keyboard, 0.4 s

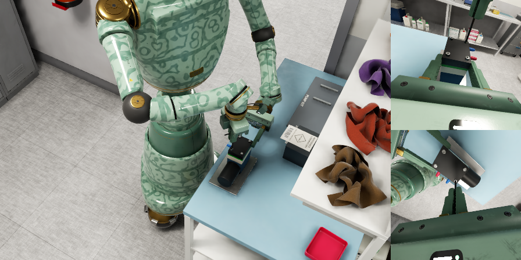R 134 1113 881, 0 100 1, 36 1 -93, 3. L 188 1194 935, -48 26 -84, -87 0 50, 56. Base. Camera 1296, 1 77 63, 100 -1 0

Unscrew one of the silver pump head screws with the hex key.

R> a1 r11 e7 x3 L> x10
